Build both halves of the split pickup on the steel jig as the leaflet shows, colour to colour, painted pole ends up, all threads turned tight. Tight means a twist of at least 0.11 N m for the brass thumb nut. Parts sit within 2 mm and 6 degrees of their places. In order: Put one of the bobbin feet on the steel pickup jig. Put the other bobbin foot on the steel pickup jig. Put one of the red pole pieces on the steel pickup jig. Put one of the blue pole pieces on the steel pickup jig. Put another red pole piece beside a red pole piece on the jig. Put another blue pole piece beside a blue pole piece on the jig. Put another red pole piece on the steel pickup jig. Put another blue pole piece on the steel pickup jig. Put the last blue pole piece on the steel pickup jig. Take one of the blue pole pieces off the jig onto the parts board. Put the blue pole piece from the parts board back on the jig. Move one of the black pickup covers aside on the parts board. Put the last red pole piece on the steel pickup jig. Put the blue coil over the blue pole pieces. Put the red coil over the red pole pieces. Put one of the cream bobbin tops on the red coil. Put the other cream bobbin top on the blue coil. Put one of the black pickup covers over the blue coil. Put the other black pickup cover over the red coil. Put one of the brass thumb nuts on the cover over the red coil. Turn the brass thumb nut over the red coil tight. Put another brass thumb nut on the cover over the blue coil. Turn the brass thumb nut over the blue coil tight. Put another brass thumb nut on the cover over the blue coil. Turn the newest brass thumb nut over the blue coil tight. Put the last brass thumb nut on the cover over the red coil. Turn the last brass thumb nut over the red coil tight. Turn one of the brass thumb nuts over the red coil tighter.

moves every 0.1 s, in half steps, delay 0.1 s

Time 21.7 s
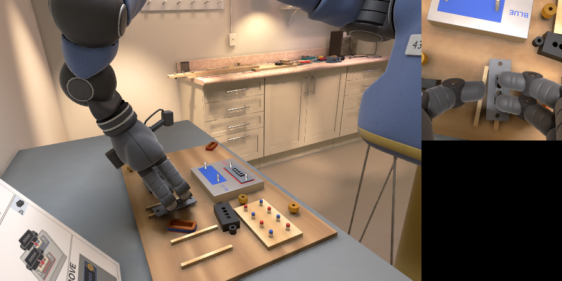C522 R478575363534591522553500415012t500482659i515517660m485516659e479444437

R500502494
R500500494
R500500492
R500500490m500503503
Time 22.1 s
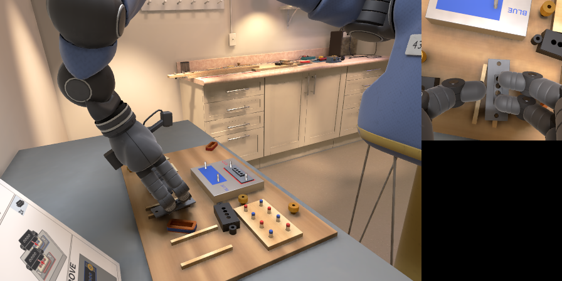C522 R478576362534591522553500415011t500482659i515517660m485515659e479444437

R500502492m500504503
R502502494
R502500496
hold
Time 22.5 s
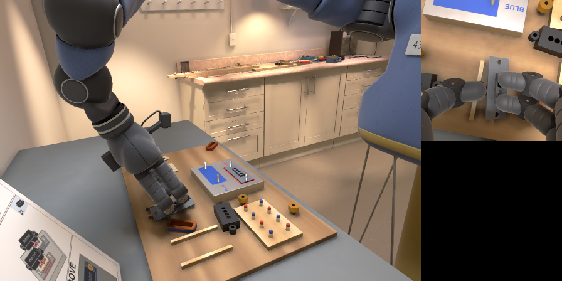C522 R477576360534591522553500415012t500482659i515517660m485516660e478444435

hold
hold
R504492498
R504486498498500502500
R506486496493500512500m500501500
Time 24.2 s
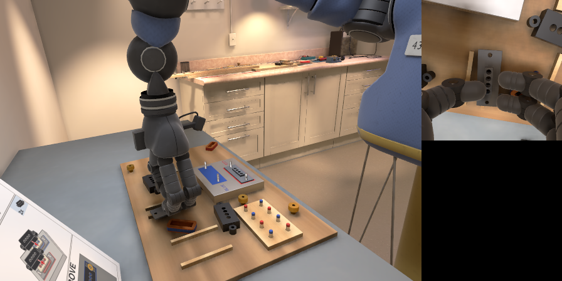C522 R478575357500600500554500416012t500482659i515517660m485517660e480440455

R502502500
R502504498500502500500
hold
hold
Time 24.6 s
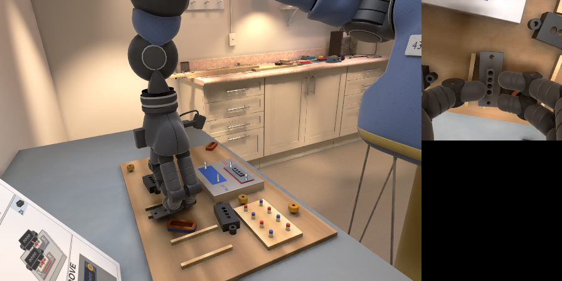C522 R479575358500600500553500416012t500482659i515517660m485517660e480440455

R502498500
R502502500
R502506498
R502508498
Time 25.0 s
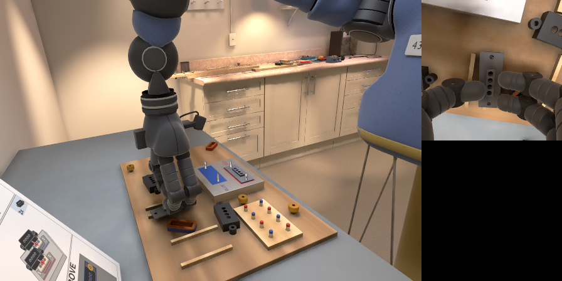C522 R478576358500600500553500415012t500482659i515517660m485517660e480441455

R502510500
R502510500
R502506498
R504502498
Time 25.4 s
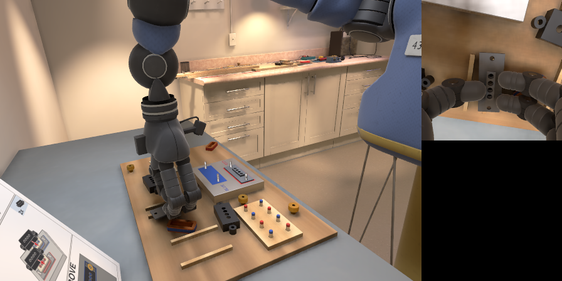C522 R478578358500600500553500415012t500482659i515517660m485517660e480443455

hold
hold
Rt500505500i500495500m500495500
hold
Ri500495500m500495500
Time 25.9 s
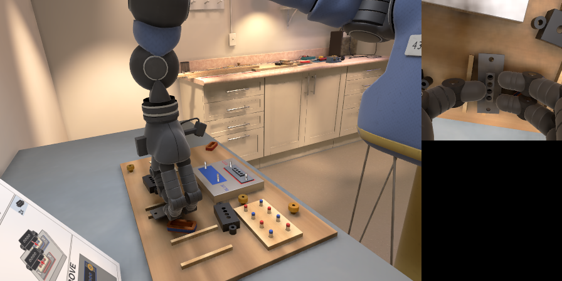C522 R479578358500600500553500415010t500483659i515516660m485516660e479443455

Rt500501500i500495500m500495500
Rt500500499i500499499m500499499
Rt500502498i500499499m500499499
Rt500503498
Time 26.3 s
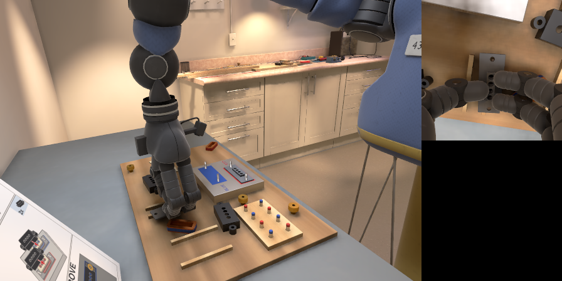C522 R479578358500600500553500415004t500485659i515511660m485511660e479443455

Rt500504498i500498499m500498499
Rt500504498i500497499
Rt500505498m500497499
hold
hold
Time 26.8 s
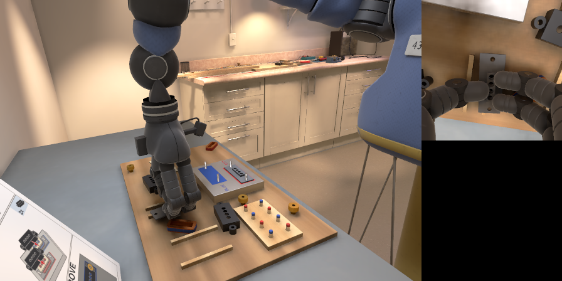C522 R479578358500600500553500415004t500485659i515512660m485512660e479443455

R502492498
R504482500500498500500
R508470506500490500500t500505497i500495498m500495498e507482512
R513464515500476500500e513472519
R521466525500460500500e515472527
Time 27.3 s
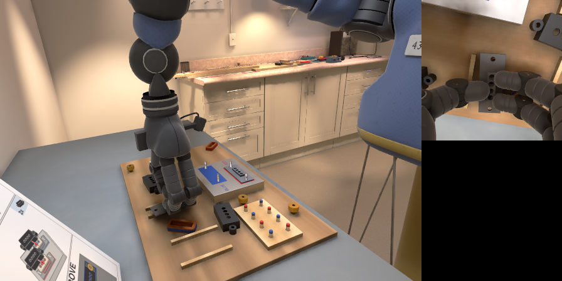C522 R479575358500600500556500417004t500486659i515512660m485512660e480440456

R528470535500444500500e516474535
R532476543500432500500e516478541
R536482548502428500500e516480543
R536486546502426500500e516482541
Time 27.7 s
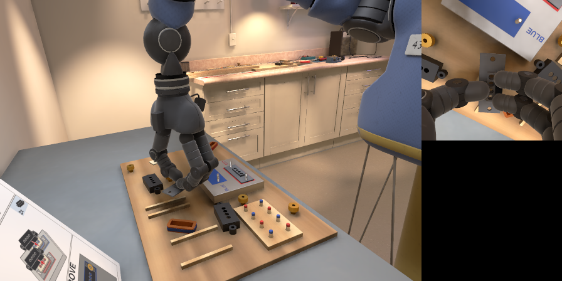C522 R484569366500600500584500446004t500486659i515512661m485512660e484434464

R536492546500426500500e516486543
R536494546500426500500e516488543
R534496544502430500500
R530498537502440500500e504516540
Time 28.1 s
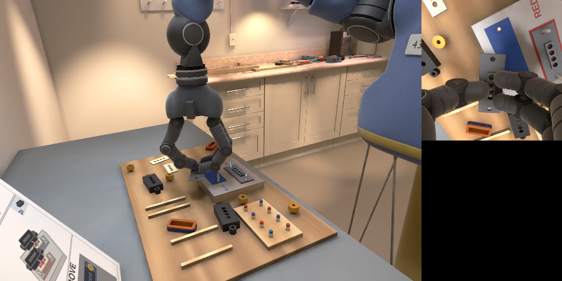C522 R492567377500600499600500500004t500486659i515512661m485512660e488429473

R525502531502452498500e494538544
R517506523502466498500e493534532
R511506513500478500500e497516516
R508506504
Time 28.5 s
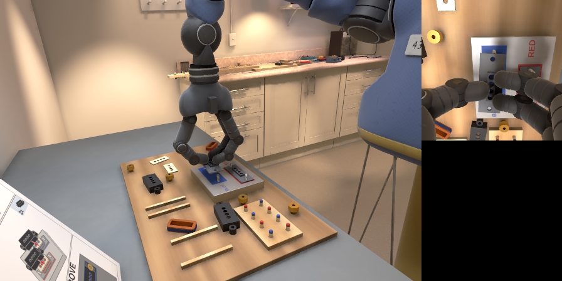C522 R497568384500600500593500538004t500486659i515512661m485512660e489434481

R506506500502498500500
hold
hold
R502496500500500500500
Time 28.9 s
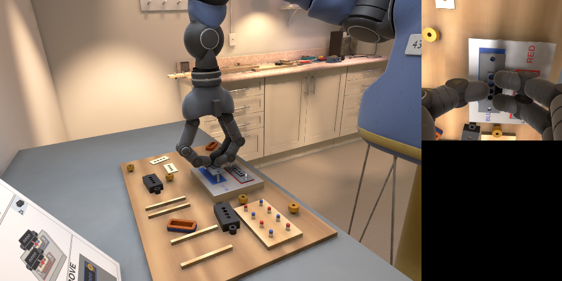C522 R498569385500600500591500542004t500486659i515512661m485512660e488434480

hold
hold
R502498498
R502500498
hold
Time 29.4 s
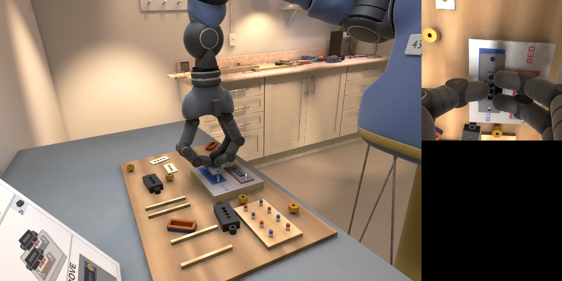C522 R497569385500600500591500542004t500486659i515512661m485512660e488434481

R502500500
R502502500
R502502498
R502502498
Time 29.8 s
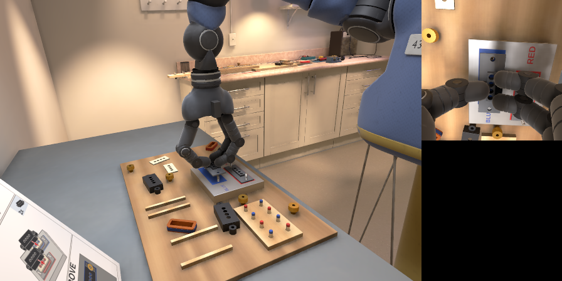C522 R497570385500600500591500542004t500486659i515512661m485512660e488435481

R502504498
R502506500
R502506500
R502508498
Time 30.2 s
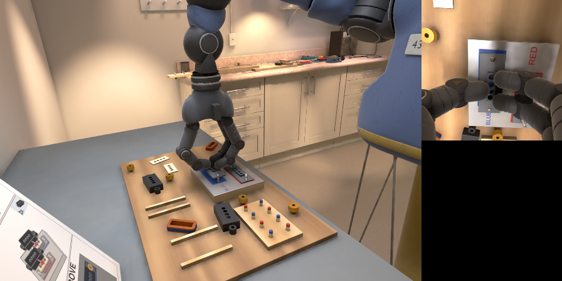C522 R497571385500600500591500542004t500486659i515512661m485512661e487436480

R502508498
R502508498
R504506500
R504504500
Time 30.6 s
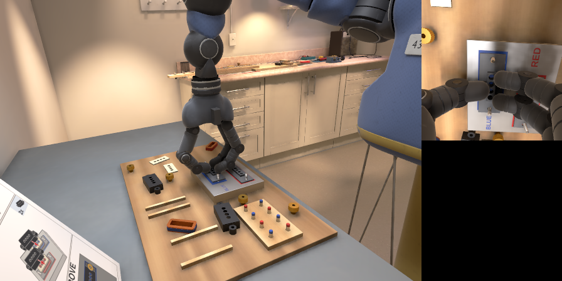C522 R497574385500600500591500542004t500486659i515512661m485512661e486437480

R502502498
hold
R502498498
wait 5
Rt500504498i500498499m500498499
Rt500501500i500499500m500499500
Rt500499500i500501500m500501500
Rt500497500i500503500m500503500
hold
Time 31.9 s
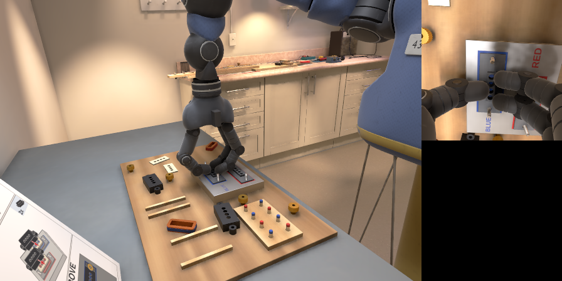C522 R497574385500600500591500542004t500485659i515512661m485512661e486438480

Ri500503500m500503500
hold
Rt500501500
R502494500
R502492500
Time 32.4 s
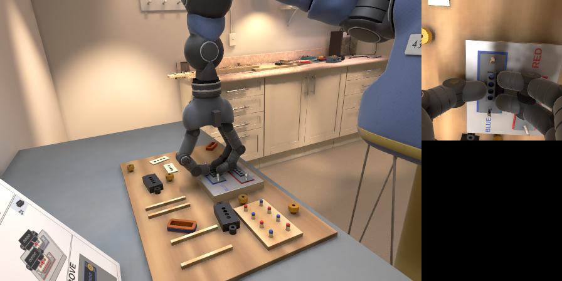C522 R497575385500600500591500542010t500483659i515515661m485515660e486438479

R502488498t500500499
R504482498
R508478492500498500500i500499500m500499500
R517476481500496500500t500501500
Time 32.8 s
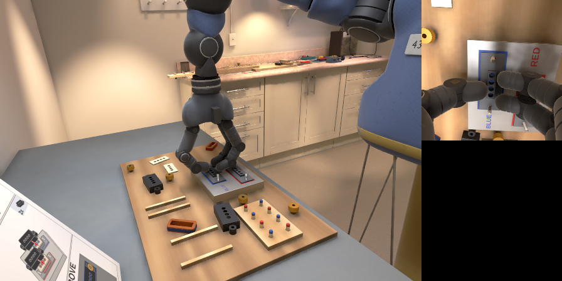C522 R497572385500600500591500542009t500483659i515515661m485515660e487437480

R530476459500492500500
R547478432500486500500e491478430
R562484413500482500500e488478401
R571490401500480500500e489484385
